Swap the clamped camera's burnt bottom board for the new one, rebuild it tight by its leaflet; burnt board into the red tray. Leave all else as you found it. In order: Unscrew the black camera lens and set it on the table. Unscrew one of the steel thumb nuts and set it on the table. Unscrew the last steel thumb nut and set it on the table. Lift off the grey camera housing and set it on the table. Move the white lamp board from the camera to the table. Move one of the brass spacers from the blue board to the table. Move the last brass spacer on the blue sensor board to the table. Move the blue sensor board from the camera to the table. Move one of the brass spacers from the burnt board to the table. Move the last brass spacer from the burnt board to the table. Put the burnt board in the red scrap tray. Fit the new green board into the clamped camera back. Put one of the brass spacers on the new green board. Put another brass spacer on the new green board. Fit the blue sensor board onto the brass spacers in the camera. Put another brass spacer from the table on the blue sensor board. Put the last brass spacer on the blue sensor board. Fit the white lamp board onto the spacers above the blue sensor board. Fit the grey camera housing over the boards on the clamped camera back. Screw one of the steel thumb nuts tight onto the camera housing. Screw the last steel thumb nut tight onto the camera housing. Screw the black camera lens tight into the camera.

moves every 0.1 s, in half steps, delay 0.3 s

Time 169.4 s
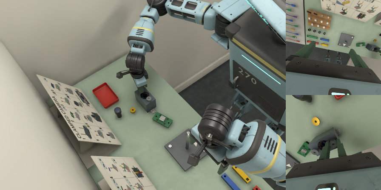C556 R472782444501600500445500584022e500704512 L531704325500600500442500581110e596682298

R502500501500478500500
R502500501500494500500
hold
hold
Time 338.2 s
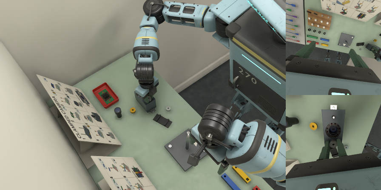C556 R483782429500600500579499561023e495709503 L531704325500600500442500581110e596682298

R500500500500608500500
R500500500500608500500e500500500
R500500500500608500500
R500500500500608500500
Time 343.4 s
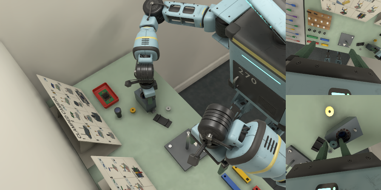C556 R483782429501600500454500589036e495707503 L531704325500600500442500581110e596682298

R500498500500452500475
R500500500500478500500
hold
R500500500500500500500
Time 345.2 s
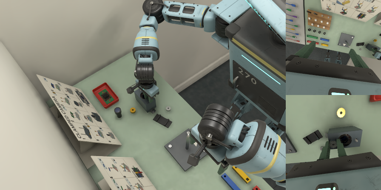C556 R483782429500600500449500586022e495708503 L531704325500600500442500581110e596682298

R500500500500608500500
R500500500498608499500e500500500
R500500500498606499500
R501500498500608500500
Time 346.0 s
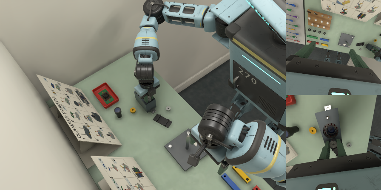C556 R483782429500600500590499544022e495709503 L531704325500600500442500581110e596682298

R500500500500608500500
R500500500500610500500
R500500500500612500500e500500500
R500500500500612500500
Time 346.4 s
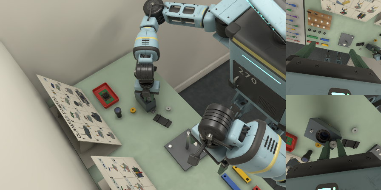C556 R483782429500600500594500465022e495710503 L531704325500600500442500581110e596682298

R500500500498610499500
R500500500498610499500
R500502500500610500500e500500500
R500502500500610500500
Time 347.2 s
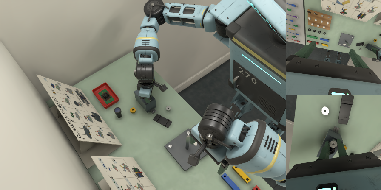C556 R483782429500600500449500414023e496711503 L531704325500600500442500581110e596682298

R500500500500580500500
R500500500500550500500
R500500500500526500500
hold
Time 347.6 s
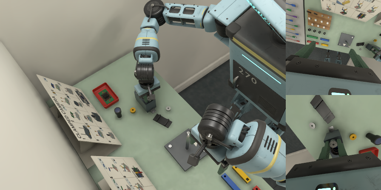C556 R483782429500600500406501465023e496712503 L531704325500600500442500581110e596682298

hold
R500500500500502500513
hold
hold
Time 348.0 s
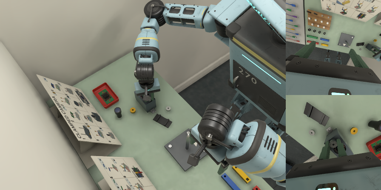C556 R483782429500600500402501480023e496712503 L531704325500600500442500581110e596682298

hold
R500500500500496500500
R500500500500476500500
R500500500500450500500
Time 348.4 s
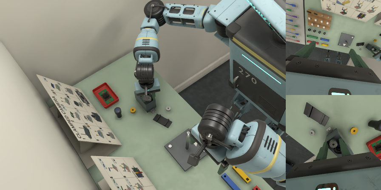C556 R483782429500600500402500481036e496712503 L531704325500600500442500581110e596682298

R500500500500424500500
R500500500500404500500e497492501
R500500500500396500500
R500500500500396500500
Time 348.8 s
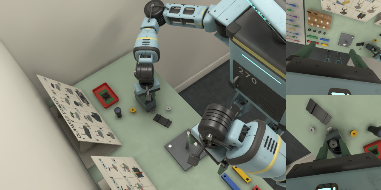C556 R483782429500600500415501447036e496712503 L531704325500600500442500581110e596682298

R500498500500396500500
R500500500500396500500e500492500
R500500500500396500500
R498500499500396500500
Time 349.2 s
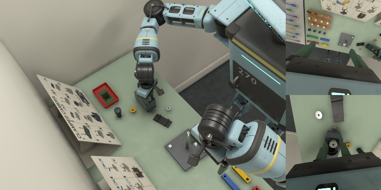C556 R483782429500600500478500403036e496711503 L531704325500600500442500581110e596682298

R502504501500394500500
R500500500500396500500
R500498500500396500500e497492497
R500500500500396500500
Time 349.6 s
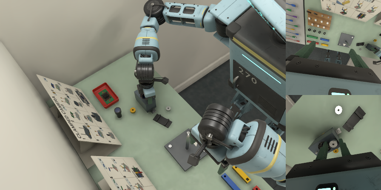C556 R483782429500600500554500416036e496710504 L531704325500600500442500581110e596682298

R500500500500396500500
R500500500500394500500
R500500500499396502500e499494497
R500500500499396502500
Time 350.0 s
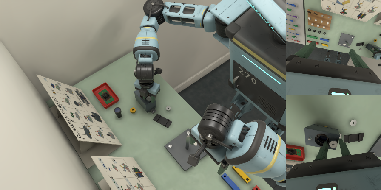C556 R483782429501600500596499471036e495709503 L531704325500600500442500581110e596682298

R498498499502396501500
R500500500502398501500
R500500500500396500500e498494499
R500500500500400500500
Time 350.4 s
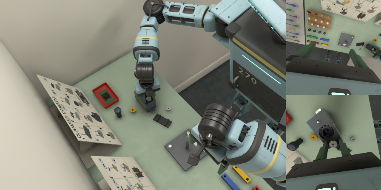C556 R483782429500600500588500548036e495709503 L531704325500600500442500581110e596682298

R500500500500424500500
R500500500500452500500
R500500500500476500500
hold
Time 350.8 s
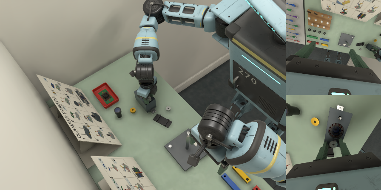C556 R483782429500600500531500595036e495708503 L531704325500600500442500581110e596682298

hold
R500500500500502500476
hold
hold
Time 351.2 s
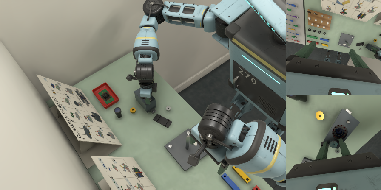C556 R483782429500600500516500599036e495708503 L531704325500600500442500581110e596682298

hold
hold
hold
R500500500500524500500
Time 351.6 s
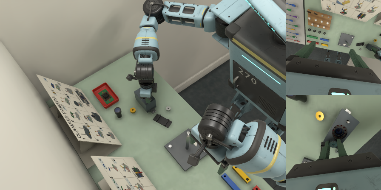C556 R483782429501600500516500599024e495708503 L531704325500600500442500581110e596682298

R500500500500554500500
R500500500500580500500e500498500
R500500500500596500500
R500500500500606500500
R500500500500608500500
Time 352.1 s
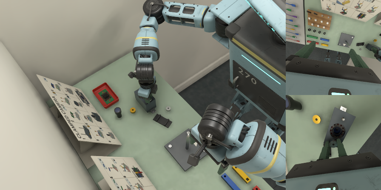C556 R483782429501600500550499587023e495708503 L531704325500600500442500581110e596682298

R500500500500610500500e501500503
R500500500500608500500
R500500500500608500500
R500502500500610500500
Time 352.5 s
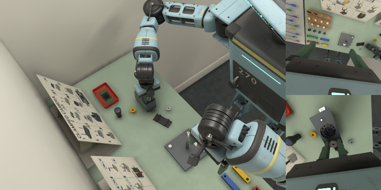C556 R483782429500600500597500524023e495709503 L531704325500600500442500581110e596682298

R500502500500608500500e500500500
R500502500500606500500
R500500500498608499500
R500500500498608499500
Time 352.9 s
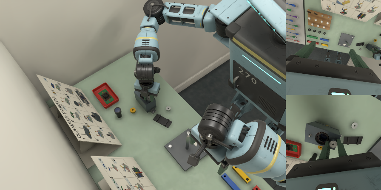C556 R483782429500600500585500447024e495710503 L531704325500600500442500581110e596682298

R500500500500608500500
R500500500500606500500e499500497
R500500500500608500500
R500500500498604499500
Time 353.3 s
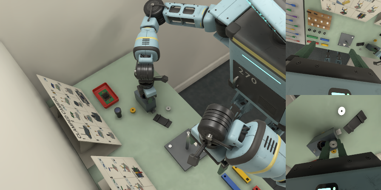C556 R483782429500600500510500400024e496711503 L531704325500600500442500581110e596682298

R500500500498578499500
R500500500500548500500
R501500498500524500500
R500500500500510500500
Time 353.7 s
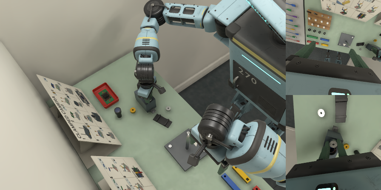C556 R483782429500600500447500415023e496711504 L531704325500600500442500581110e596682298

hold
hold
R500500500500528500500
R500500500500550500500
R500500500500538500500e498496499
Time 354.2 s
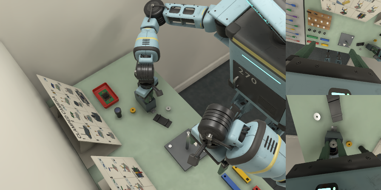C556 R483782429500600500442500418023e496712504 L531704325500600500442500581110e596682298

hold
hold
hold
R500500500500502500512
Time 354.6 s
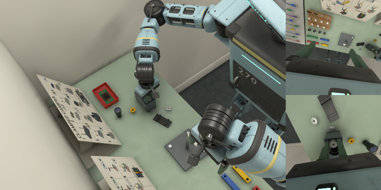C556 R483782429500600500425500434024e496711503 L531704325500600500442500581110e596682298

hold
hold
hold
hold
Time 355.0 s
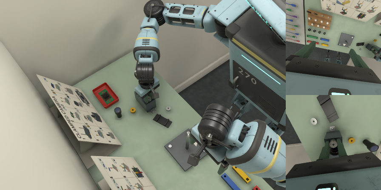C556 R483782429500600500425500434035e496711503 L531704325500600500442500581110e596682298

hold
R500484500
R500466500500494500500
R502452501500464500500
R504442499500432500500
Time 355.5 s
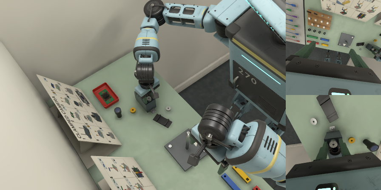C556 R483780429500600500425500434036e496711504 L531704325500600500442500581110e596682298

R509438499500416500500
R514436496500410500500
R523440495500406500500e498476499
R535446496500406500500e499476497
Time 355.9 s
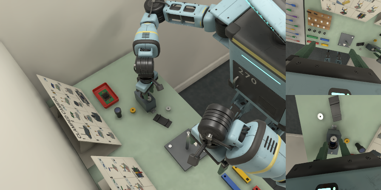C556 R484769429500600500460500409036e496707505 L531704325500600500442500581110e596682298

R547468493502408501500
R554494491502410501500
R552524491501408498500
R545544493501408498500
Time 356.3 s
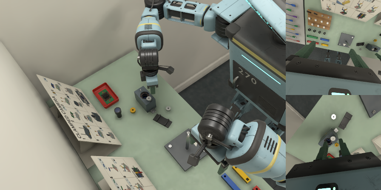C556 R491758428500600500529500404036e496703505 L532704325500600500442500581110e596682298

R536556494500408500500e497516490
R527562497500408500500e497516490
R520564497500408500500e499520491
R518566498500406500500e498520489
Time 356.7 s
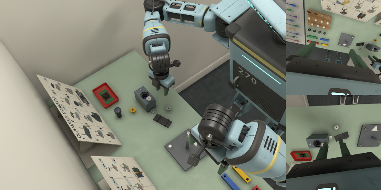C556 R501766426500600500584500446036e495706503 L531704325500600500442500581110e596682298

R511564498500406500500
R509566499500408500500
R504560499499414502500
R504556501499424502500
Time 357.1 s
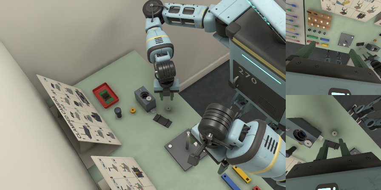C556 R505781426501600500599499516036e494711501 L531704325500600500442500581110e596682298

R502544501500442500500
R501528498500460500500
R501514498500478500500
hold
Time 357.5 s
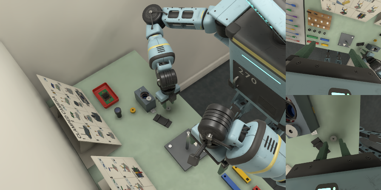C556 R506793426500600500575500566036e494715499 L531704325500600500442500581110e596682298

hold
hold
hold
hold
hold
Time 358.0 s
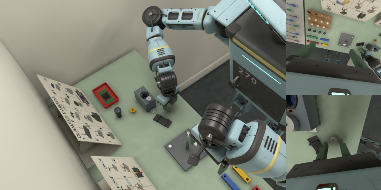C556 R506795426500600500568500573036e494716498 L531704325500600500442500581110e596682298

R500514500
R500526500
R500532500
R498530499
R500518500
hold
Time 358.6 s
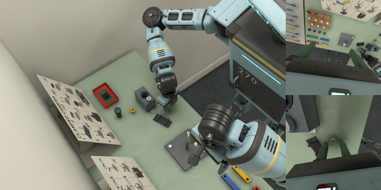C556 R506798426500600500568500573036e494718497 L531704325500600500442500581110e596682298

R500500500
R500500500500500500476
hold
R500500500
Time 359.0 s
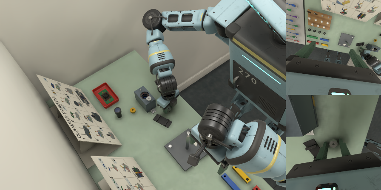C556 R506801425500600500568500573036e494719497 L531704325500600500442500581110e596682298

hold
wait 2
R500486500e497488501
R499468502500496500500e498478506
R492442504500466500500
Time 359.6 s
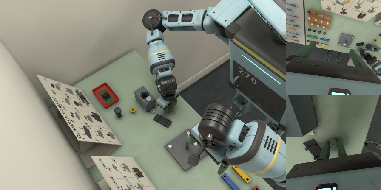C556 R506802426500600500568500573023e494719497 L531704325500600500442500581110e596682298

R482424509500434500500
R466418518500418500500
R453422526500414500500
R442434533500416500500
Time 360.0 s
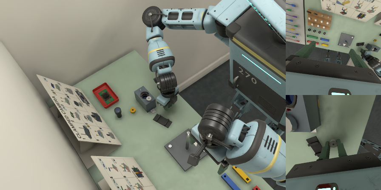C556 R505792426500600500554500584023e494712500 L531704325500600500442500581110e596682298

R437446535502418501500
R432460537502420501500
R427472540500420500500
R425486539500420500500
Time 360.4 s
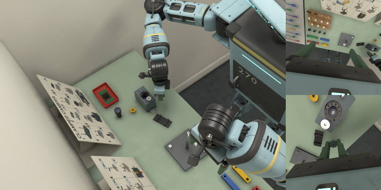C556 R492775433500600500485500599023e498705509 L531704325500600500442500581110e596682298

R432510536500426500500
R445526529502434501500e501498503
R469532517501450503500
R487526506499470502500
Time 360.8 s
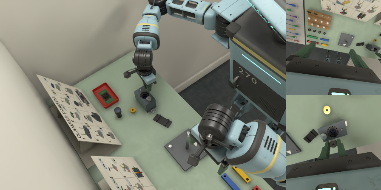C556 R478772440501600500438501578023e501703513 L531704325500600500442500581110e596682298

R497514503500486500500
R500502500
hold
hold
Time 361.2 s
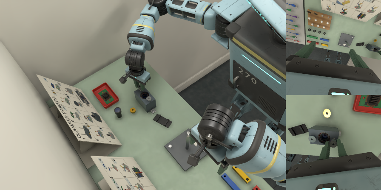C556 R472778444501600500417500555023e500704513 L531704325500600500442500581110e596682298

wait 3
R500504500
R500508500
R500510500
R500508500
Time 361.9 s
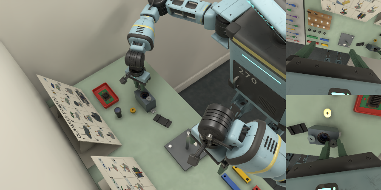C556 R472778444501600500416500554023e500704513 L531704325500600500442500581110e596682298

R500508500
R500508500
hold
hold
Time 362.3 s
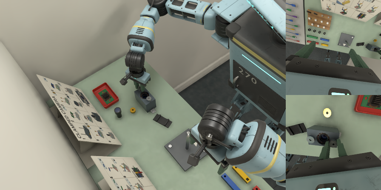C556 R472780444501600500416500554023e500704512 L531704325500600500442500581110e596682298

hold
R500504500
R500508500
R500508500
hold
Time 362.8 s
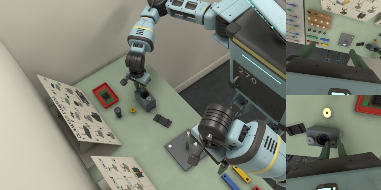C556 R472781444501600500416500554023e500705512 L531704325500600500442500581110e596682298

hold
R498500499499526502500
R498500499499554502500
R498500499500580500500
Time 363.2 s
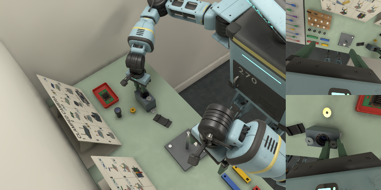C556 R472782444501600500416500554023e500705512 L532704325500600500442500581110e596682298

R498500499500598500500
R498500499500606500500e498496499
R498500499500608500500
R498500499500608500500
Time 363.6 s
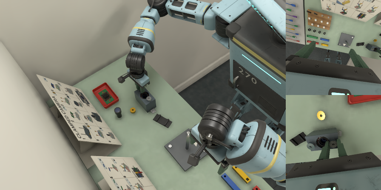C556 R472782444501600500459500591023e500706512 L532704325500600500442500581110e596682298

R498500499500608500500
R498500499500608500500
R498500499500608500500
R498500499500606500500e500496500
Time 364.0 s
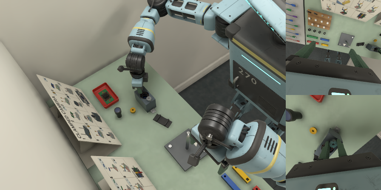C556 R472782444501600500529500596023e500706512 L532704325500600500442500581110e596682298

R498500499500608500500
R498500499500608500500
R500500500500608500500
R500500500500608500500
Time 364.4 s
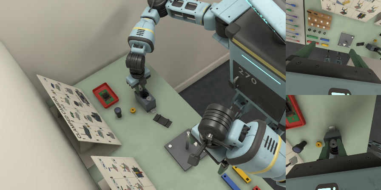C556 R472782444500600500590500544023e500706512 L532704325500600500442500581110e596682298

R500500500500606500500e500496500
R500500500500608500500
R500500500500608500500
R500500500500608500500
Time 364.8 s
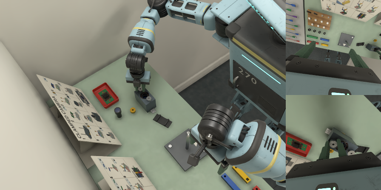C556 R472782444500600500589500455023e500706512 L531704325500600500442500581110e596682298

R500500500500608500500
R500500500500606500500
R500500500498608499500e500496500
R500500500498608499500
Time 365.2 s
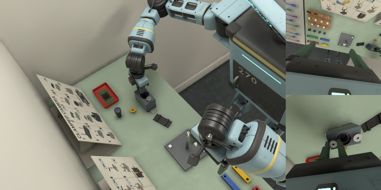C556 R472782444500600500536500407023e500707512 L531704325500600500442500581110e596682298

R500500500498608499500
R500500500498608499500
R500500500498608499500
R500500500498606499500
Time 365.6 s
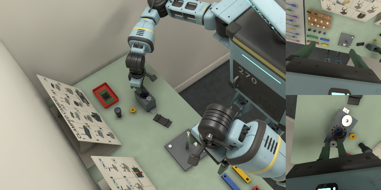C556 R472782444500600500456500410023e500707512 L531704325500600500442500581110e596682298

R500500500500602500500e498496499
R500500500500578500500
R498500499500548500500
R498500499500522500500
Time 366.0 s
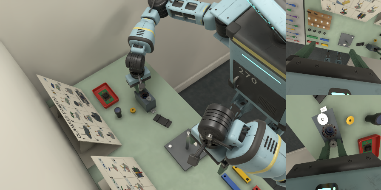C556 R472782444501600499405501470023e501707513 L531704325500600500442500581110e596682298

hold
R498500499500502500500
hold
hold
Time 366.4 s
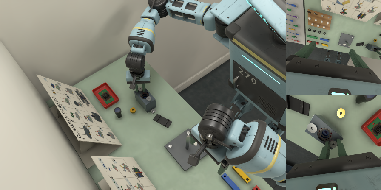C556 R472782444501600499400501501023e501707513 L532704325500600500442500581110e596682298

R498500499502500501512
hold
R498500499500498500500
hold
